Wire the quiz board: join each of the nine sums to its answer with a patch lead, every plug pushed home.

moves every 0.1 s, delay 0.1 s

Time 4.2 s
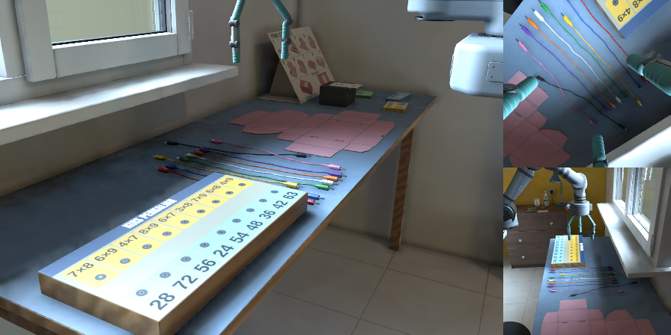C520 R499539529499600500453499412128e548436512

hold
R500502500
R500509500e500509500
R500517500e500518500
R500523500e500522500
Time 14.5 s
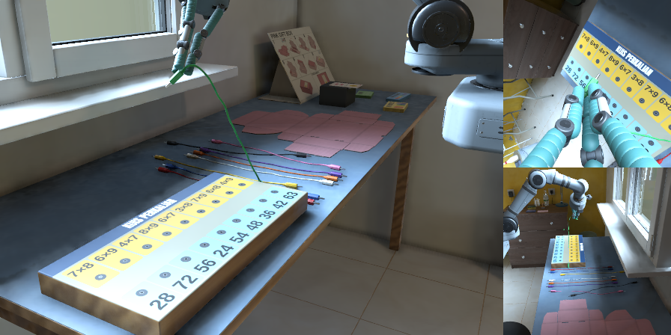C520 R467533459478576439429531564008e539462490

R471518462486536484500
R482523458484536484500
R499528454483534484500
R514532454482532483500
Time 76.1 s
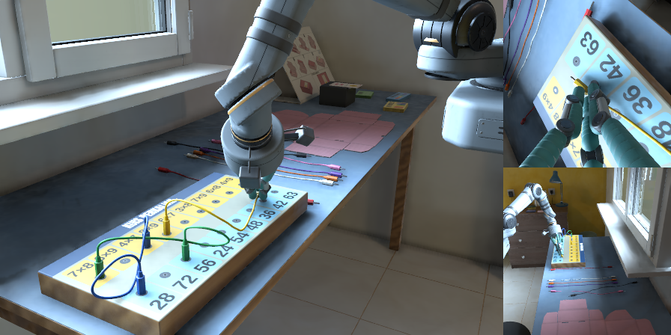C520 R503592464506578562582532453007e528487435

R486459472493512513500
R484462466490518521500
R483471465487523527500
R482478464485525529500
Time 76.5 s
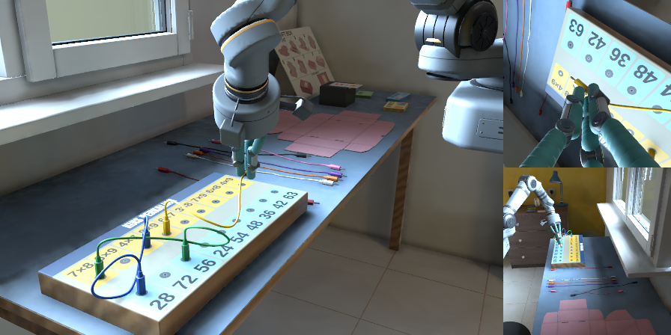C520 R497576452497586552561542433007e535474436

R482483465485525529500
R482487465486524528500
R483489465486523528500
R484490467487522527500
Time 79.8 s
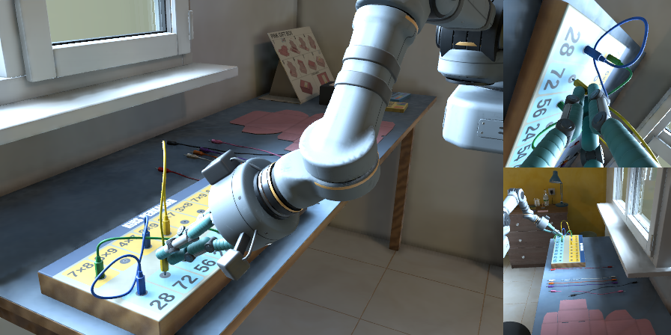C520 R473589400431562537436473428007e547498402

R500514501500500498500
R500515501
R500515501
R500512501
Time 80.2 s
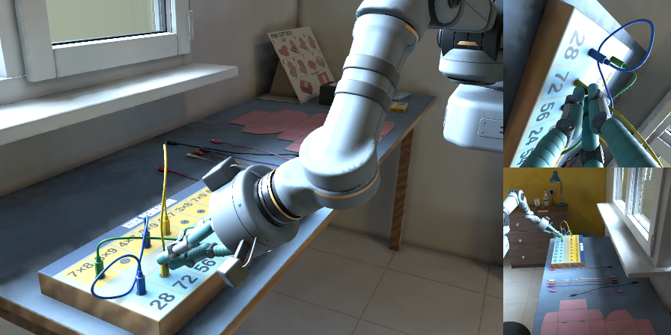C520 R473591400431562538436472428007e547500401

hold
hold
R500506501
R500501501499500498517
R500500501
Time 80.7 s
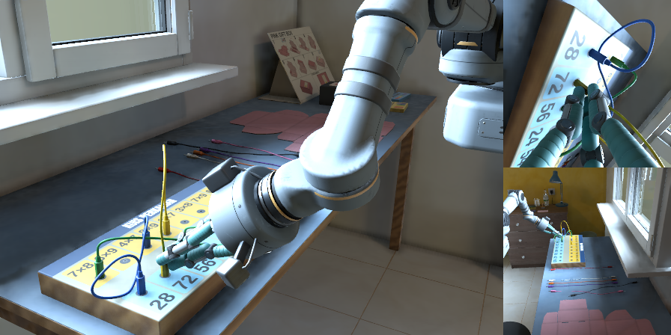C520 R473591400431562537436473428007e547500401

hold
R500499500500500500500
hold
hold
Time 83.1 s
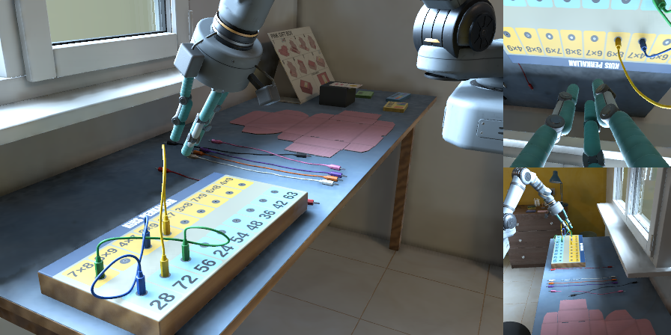C520 R473561444461586533524544414024e544463443

R492518552519468488500
R492518552519467488500
R492518551519467488500
R492518551519467489500
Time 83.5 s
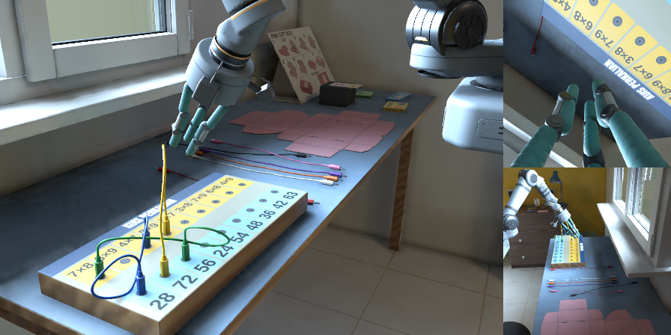C520 R469569466458583537568556453024e538464454

R491518552519467489500
R490519553519468489500
R490520555518469489500
R489522557515474491500
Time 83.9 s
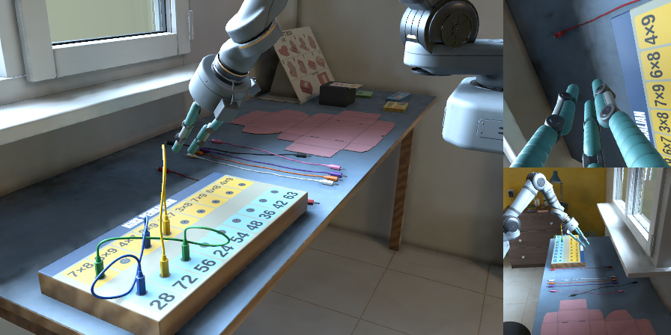C520 R465577490453579538587548509024e531469469

R487524557512479493500
R486525552508486496500
R485524543505492498500
R487519529502496500500
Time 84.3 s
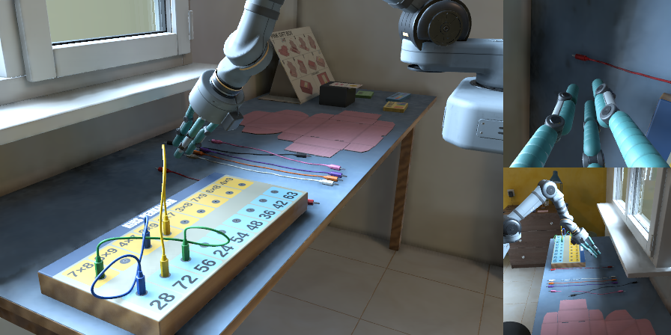C520 R460588514450578536583533545024e524478488

R490512515
R494505505
hold
R499499500
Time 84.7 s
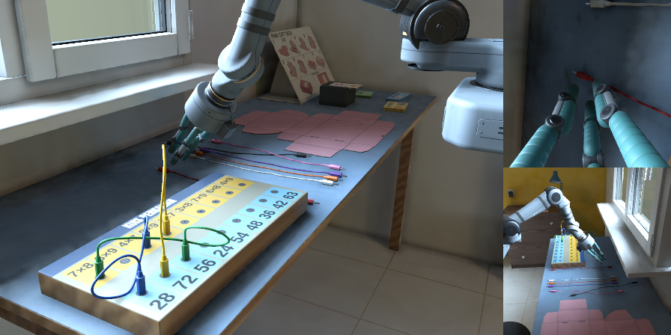C520 R456595522449578536582531549024e521484495

hold
R499501501500500500500
R496508506500496500500
R493515510501492500500
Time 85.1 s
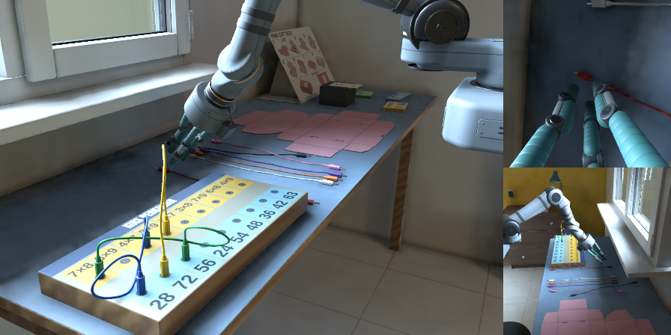C520 R456595522448578535581532549024e521484495

R491517512500492500500
R490516509500494500500
R492511506
R495507503
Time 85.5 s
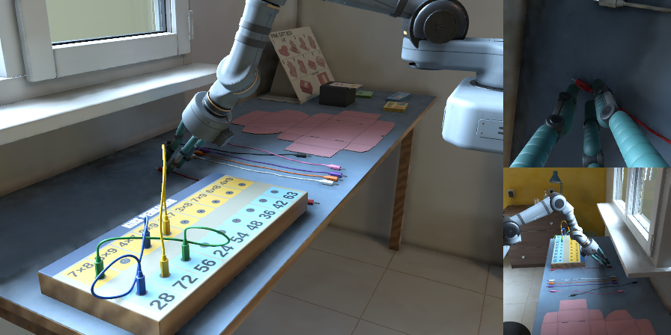C520 R452602527445578531576531557024e520491502

R497504502
R498503501500500501476
R499502501
hold
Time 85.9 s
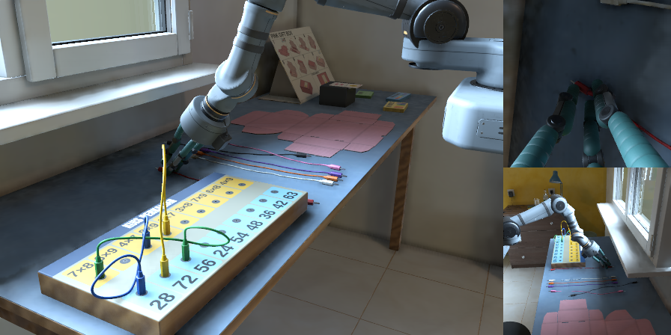C520 R451604528445577531576531557020e519494503

R500501500
hold
hold
R500490500
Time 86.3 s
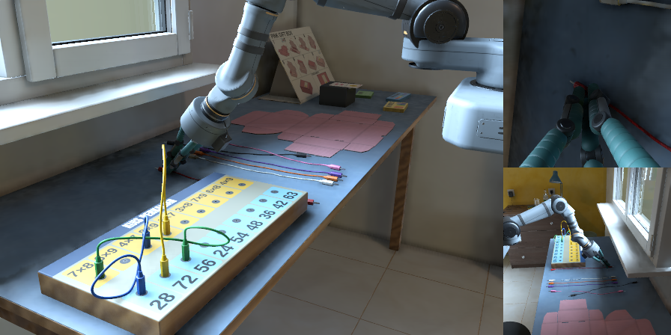C520 R451604528444577531576531557007e519495503

R501479499499500499500
R502464498498502499500
R505456496497505498500
R507461494497506497500
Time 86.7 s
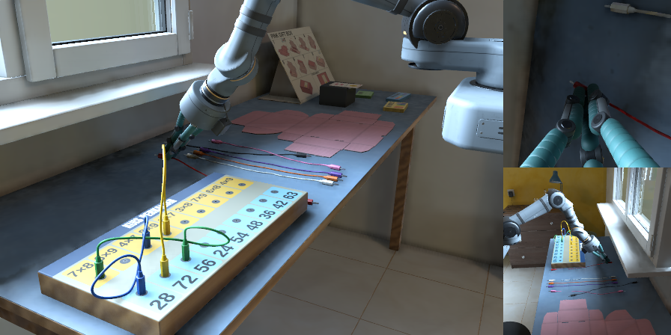C520 R451593527446578530577532555006e522487502

R508471493497506496500
R508478493496506496500
R509482492495507497500
R510484491495507497500
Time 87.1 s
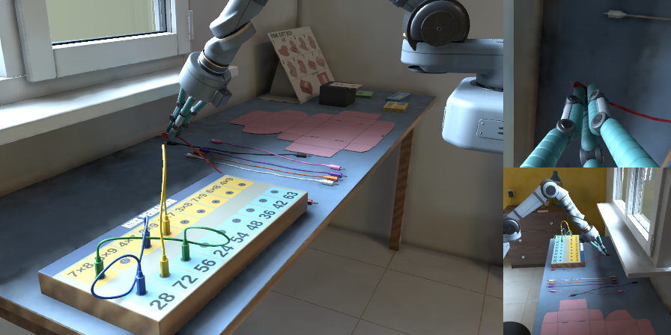C520 R454580524452583529583532546006e527474496

R511484490494507497500
R511485488493508496500
R513485486491510496500
R516482478487513495500
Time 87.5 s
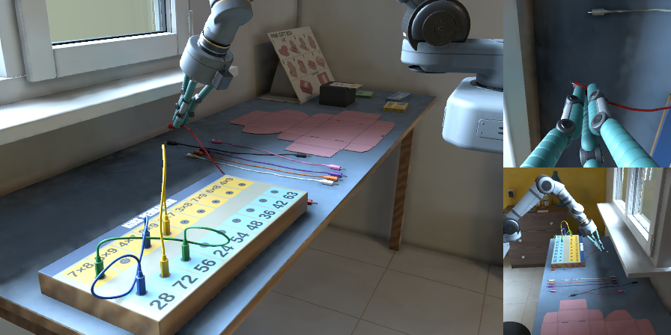C520 R458572520459587527589532533006e531468494

R520479469483517494500
R522482455478520493500
R521489443473523492500
R517501438470522492500
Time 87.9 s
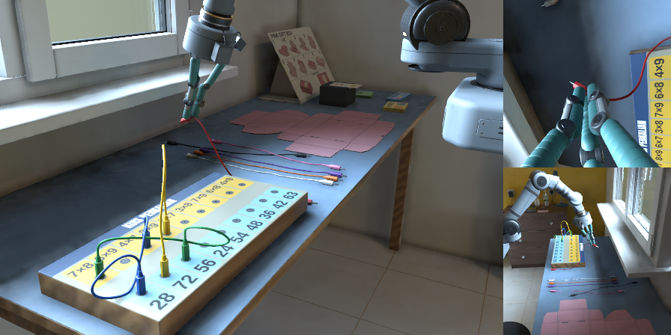C520 R467564504472595512596528499006e537463493

R512513437468520492500
R509521438466517492500
R507523439466515492500
R507519447469512493500
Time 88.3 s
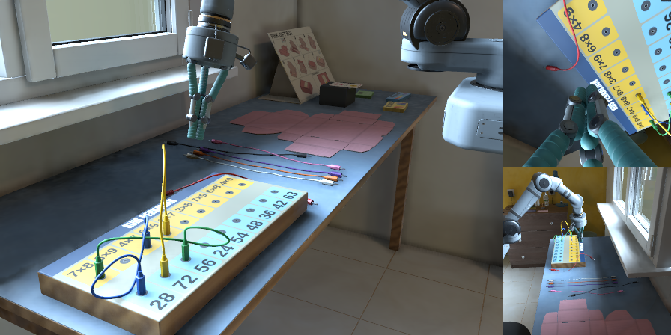C520 R472570478482595474593507463002e535465494

R505509470482506496500
R502502492494502499500
hold
hold
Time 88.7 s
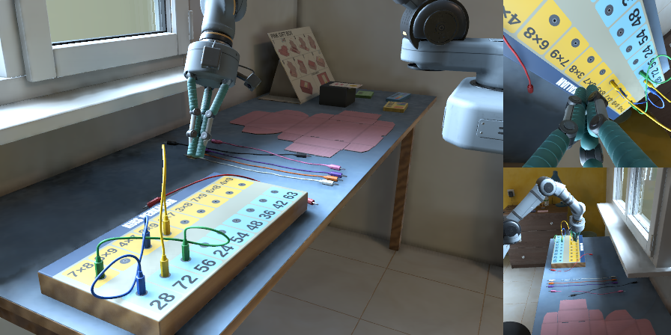C520 R474573467484588455589494455002e531470497

R499500500
hold
hold
hold
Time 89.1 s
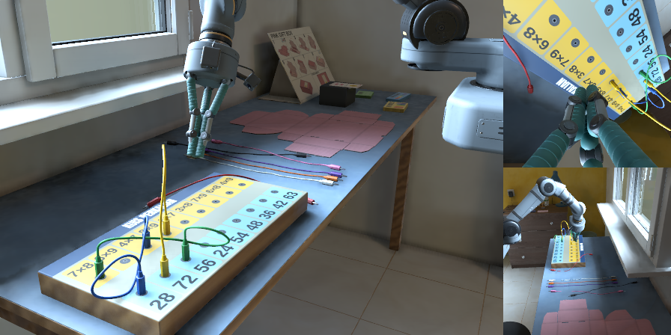C520 R473573467484588455589493455002e531471497

R496502504500503500522
R491505509499508498500
R488506510497518495500
R489506509496529493500
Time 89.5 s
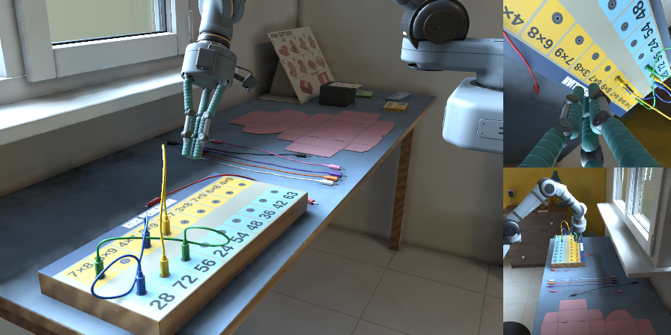C520 R471574469482588456585491447013e530472498

R490505507495535492500
R492504506495537491500
R492504506495538491500
R493505505495538491500
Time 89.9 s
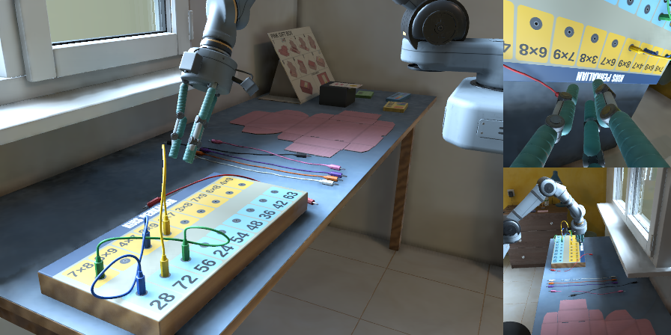C520 R467577472471588461545477414024e530471497

R493505506494539490500
R492505506495538490500
R492505505495537491500
R493505504496535492500
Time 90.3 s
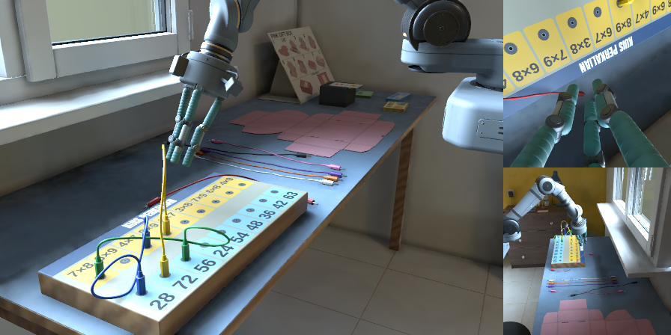C520 R463579475465590473487467407024e530470492

R494505505496532492500
R494504505496530492500
R494504505496530492500
R495505504497530493500
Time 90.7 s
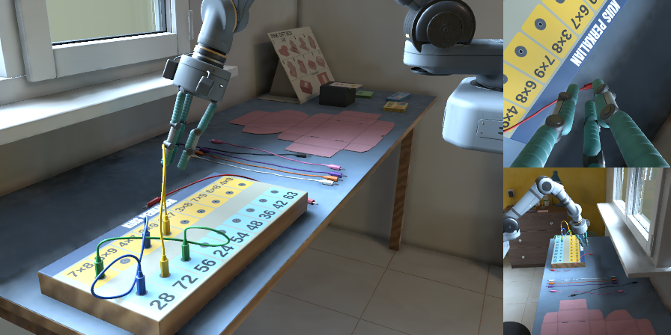C520 R461581477465592483442465427024e528471486

R495506504497531493500
R493506504496532492500
R491509506496531492500
R490511507497527494500
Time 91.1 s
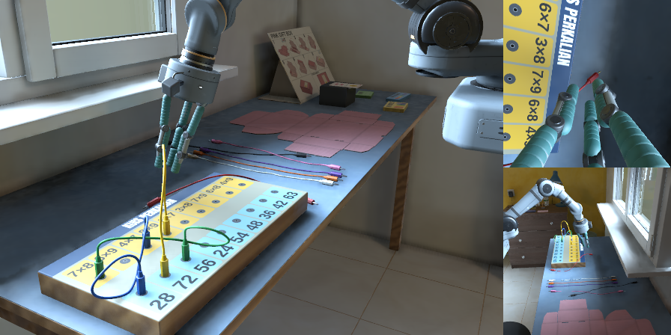C520 R458583478471595492412470463024e526475480

R492513505498517497500
R494513502499507499500
R496509501500502500500
hold
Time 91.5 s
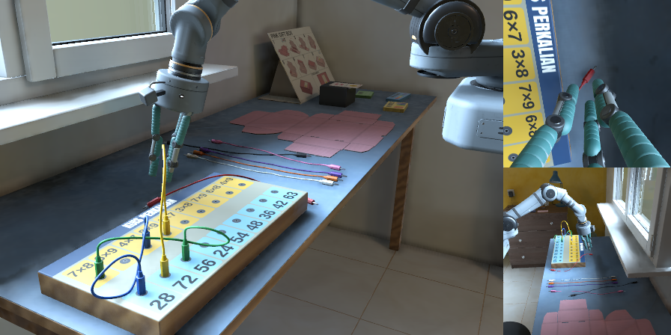C520 R454589480475597495405474484024e521482479

hold
hold
R498511499500498500500
R496521498500496500500
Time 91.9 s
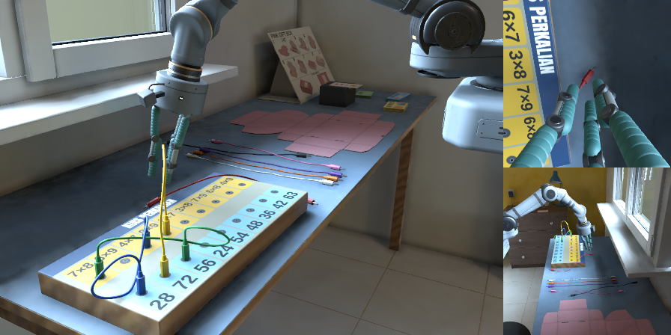C520 R454589480474596495405474483024e521483479

R494524498500496500500
R495521499
R496514499500499500500
R497508499
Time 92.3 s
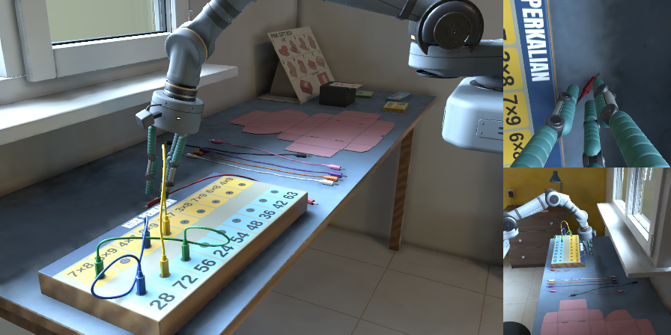C520 R452599479475597494406475479024e517491479

R499505499
R499504500
hold
hold
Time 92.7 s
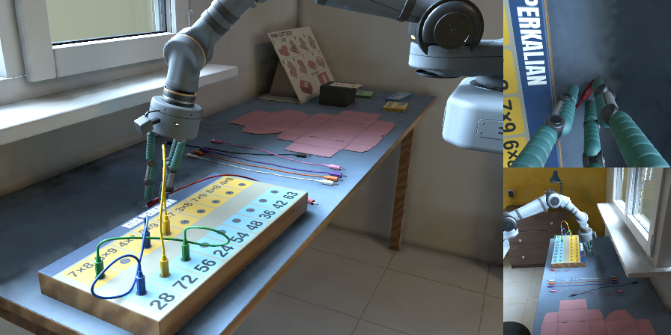C520 R451602479475597494406475479024e516493479

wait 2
R500501500500500500476
R500502500
R500502500
hold
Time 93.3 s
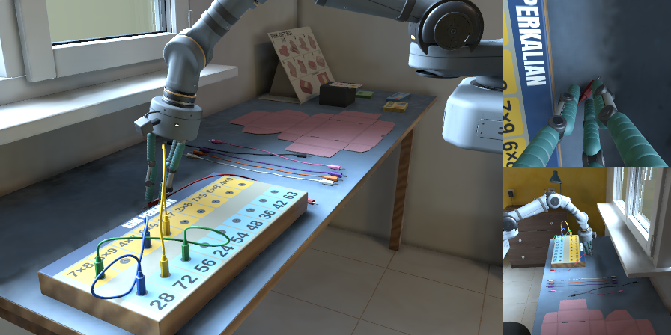C520 R451602479475597494406474479017e516494480

hold
R500490500
R501479499499502500500
R503466499493511499500
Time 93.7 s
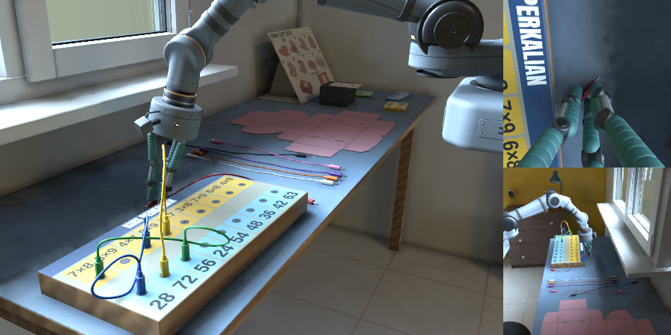C520 R451601479475597494406474479014e516493479

R507459499486521497500
R511463499480528496500
R516474497476531495500
R520483493474532494500
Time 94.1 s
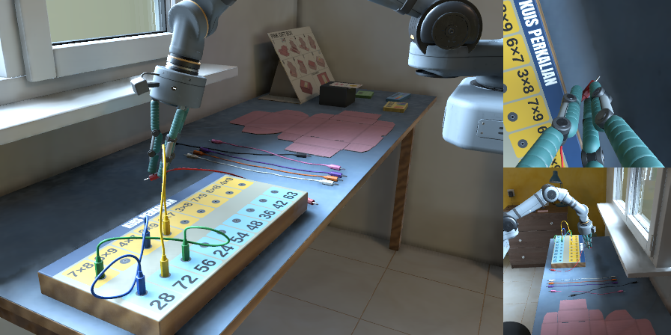C520 R454585479475595484403476510014e522482483

R522488490473532494500
R522491486471530493500
R521493482470528492500
R519494478470527490500
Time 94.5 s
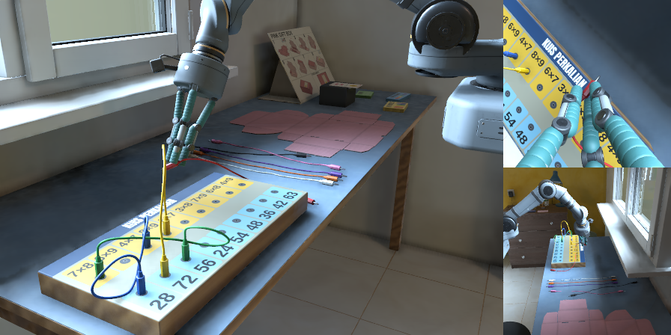C520 R464579475470587460419499559014e528475492

R519495472470525488500
R520493468470522483500
R521489466471519479500
R523486463474515473500
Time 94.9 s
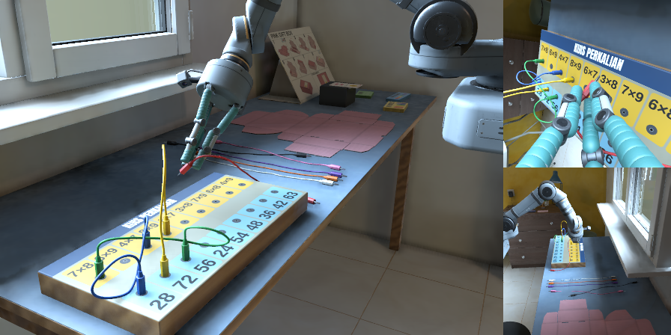C520 R472576463465570438451543576013e529476497

R525485460479511468500
R525493460487507469500
R523504463493505475500
R517523472497502484500
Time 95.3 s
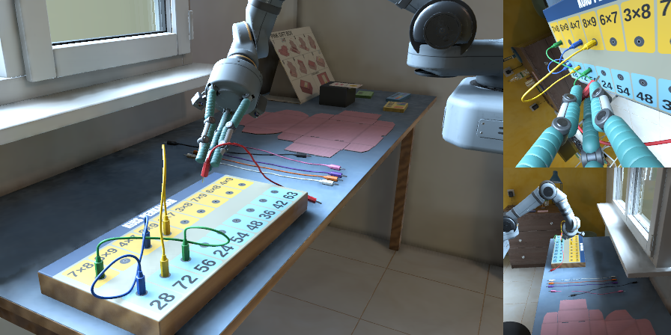C520 R483571447479561424493577563013e528476494

R511537482498501491500
R505534492
R502523498
R501511500
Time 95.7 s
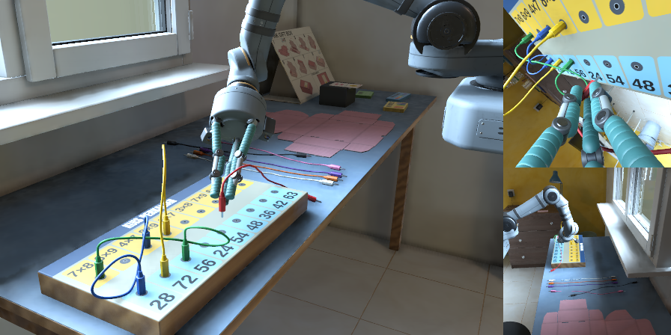C520 R488584438487560421508580560013e521485490

hold
R500500500501500500500
hold
R500500500
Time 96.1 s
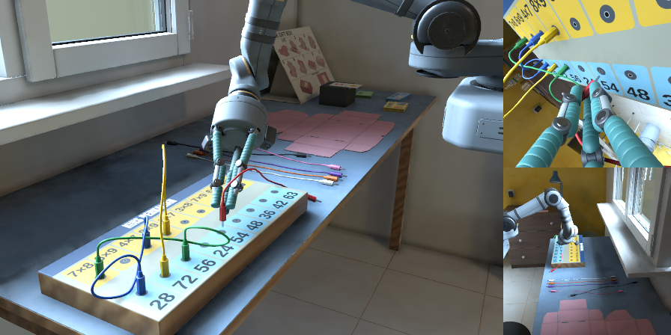C520 R489586438487561422508579561013e521487490

hold
R499500501
R498501502
R497503503
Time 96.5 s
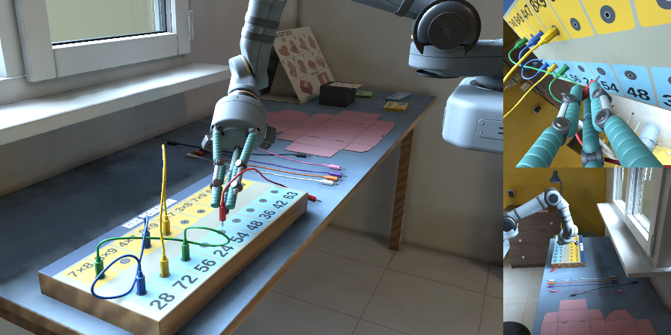C520 R488586438487561422508579561013e521487490

R498504501
R500504499
R500503497
R500503498
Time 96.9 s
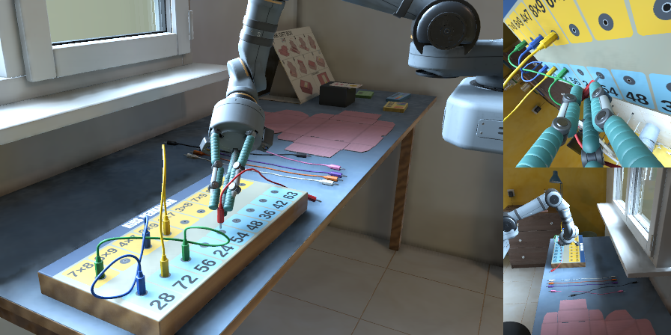C520 R488588438487561422508579561013e520488490

R500504499
R500505500
hold
R500505500
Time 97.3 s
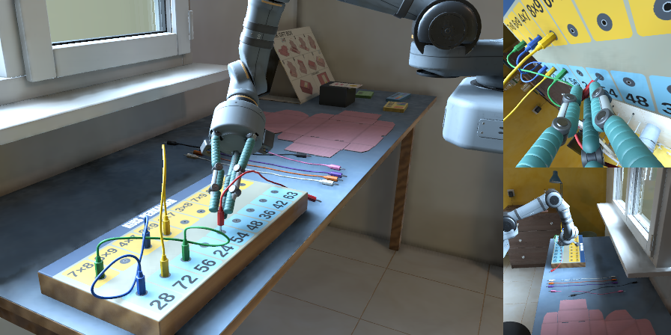C520 R488589438487561422508579560013e519489490

hold
hold
R500502500
R500499500
R501498499
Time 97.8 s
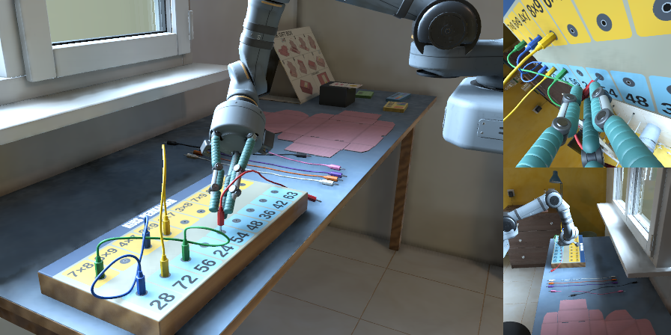C520 R488589438487561422508579560013e519489490

hold
hold
R500501500
R500502500
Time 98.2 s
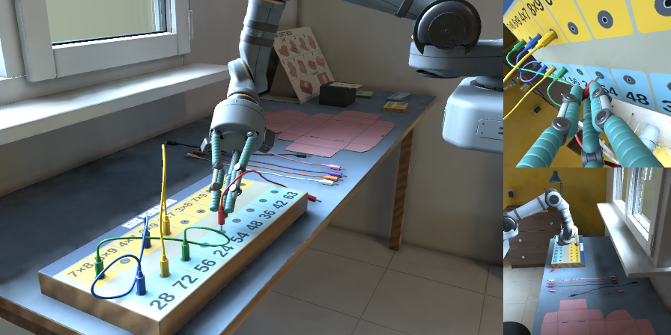C520 R488588438487561422508579561013e520488490

R500502500
R500504500
R500505500
R500505500
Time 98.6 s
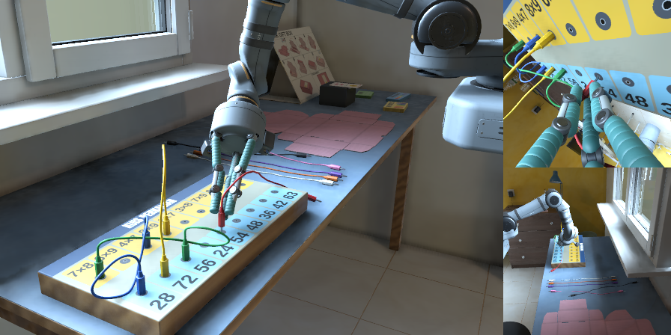C520 R488590437487561422508579561013e519489490

hold
hold
hold
R500503500
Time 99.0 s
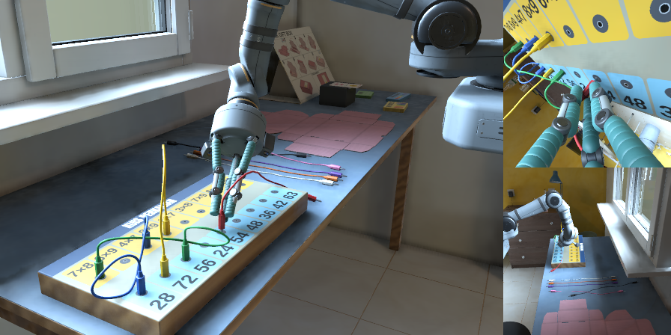C520 R488590437487561422508579561013e519490490

R500506500
R500508500501500499500
R500509500
R500509500
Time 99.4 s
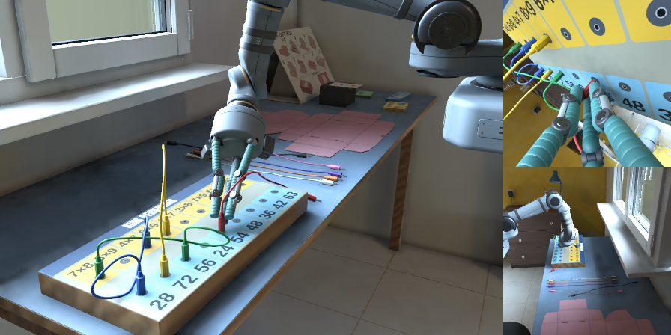C520 R488592437487561422508579560013e519491490

R500507500
hold
hold
R500503500
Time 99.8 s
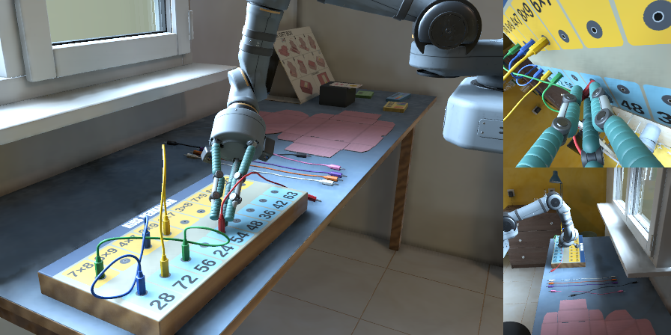C520 R488592437487561422508580560013e518492490

R500500500501500500511
hold
hold
hold
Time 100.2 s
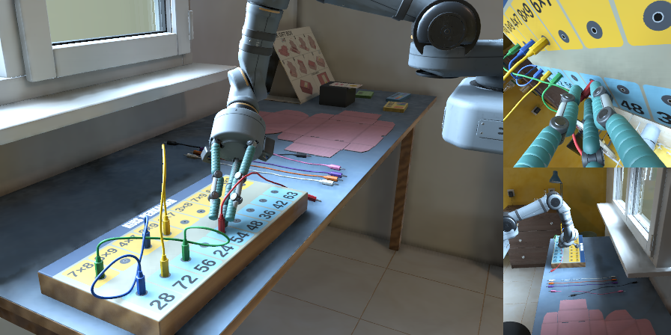C520 R488592438487561422508579560020e518492490

R500499501
R501494507
R503486515502500500500
R505470521508500499500
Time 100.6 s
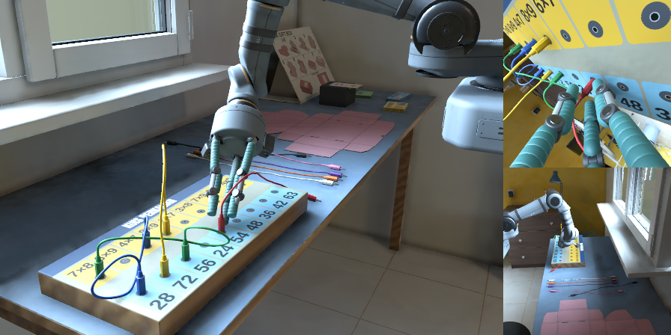C520 R488590440487562422508579561024e519491491

R506456523515498498500
R511453523522490499500
R515458526524481502500e534455477
R515473531517472506500
